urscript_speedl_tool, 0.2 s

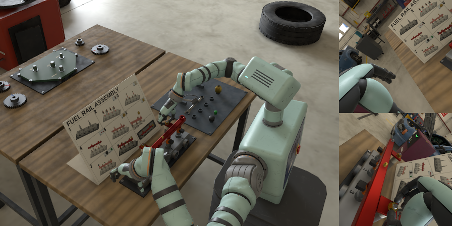R 17 1036 1119, 0 100 -1, -82 0 -58, 9, tips 14 24 90, 15 55 92, 5 37 62. L -103 897 684, 0 100 0, 87 0 -49, 81, tips 13 10 103, 18 -89 104, 3 -89 105. Base. Camera 1170, 2 66 75, 100 -3 0

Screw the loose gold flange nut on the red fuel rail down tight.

speedl(in_tool([0.004, -0.001, -0.002, 0.00, 0.00, 0.00]), a=5) # right
rq_move(229) # right
set_thumb([0.000, 0.005, 0.000]) # right
set_index([0.000, 0.000, 0.000]) # right
set_middle([0.000, 0.000, 0.000]) # right
speedl(in_tool([0.000, 0.000, 0.000, 0.00, 0.00, 0.00]), a=5) # left
rq_move(0) # left
set_thumb([0.000, 0.000, 0.000]) # left
set_index([0.000, 0.000, 0.000]) # left
set_middle([0.000, 0.000, 0.000]) # left
set_base([0.000, 0.000, 0.00])
